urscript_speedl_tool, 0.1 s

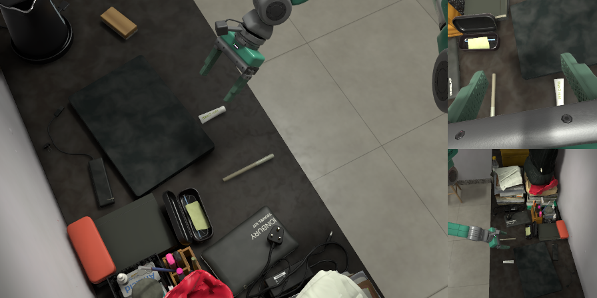R -22 1070 665, -54 70 -46, -59 8 81, 87. Base. Camera 2050, -1 91 42, 100 1 0

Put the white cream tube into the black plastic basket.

speedl(in_tool([-0.235, 0.073, 0.086, -0.33, 0.07, 0.13]), a=5)
rq_move(102)
set_base([0.000, 0.000, 0.00])
